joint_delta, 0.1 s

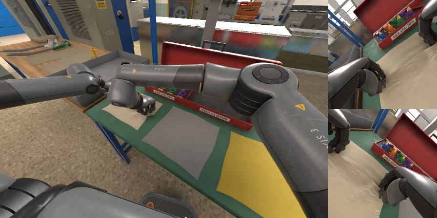R joints 104 9 -80 77 -113 93 -74, 458 196 15, 0 0 -100, 96 -29 0, 3, tips 18 46 118, 25 63 123, 6 68 122, -13 40 65. L joints -39 108 29 121 90 -37 18, 518 376 15, 0 0 -100, -96 29 0, 0, tips 19 -49 118, 25 -66 123, 6 -59 121, -13 -40 65. Torso joints 461. Base. Head 14 46. Camera 128 20 418, 68 17 -72, 25 -97 0

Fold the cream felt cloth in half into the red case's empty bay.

R499498498498499499500497t503522489i499487496m500487496r500500497 L498503497499501503500500t503480489i499514496m500512495r500500497 B500500500
